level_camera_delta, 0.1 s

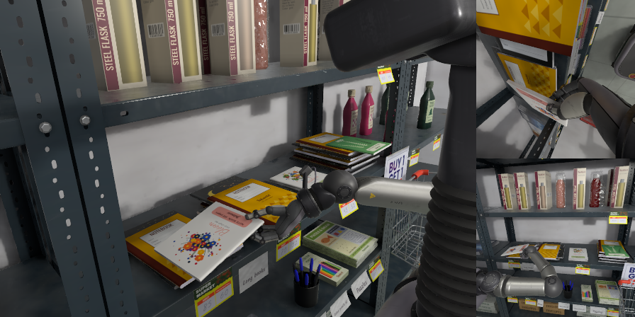R 8 356 639, -99 -15 -2, -15 99 0, 4, tips 12 36 103, 17 51 105, 3 55 104, -11 56 101. Base. Camera 459, -2 32 95, 100 5 0

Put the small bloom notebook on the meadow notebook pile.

R501478500499500507496t503518491i500487495m500497499r500500500 B500500500
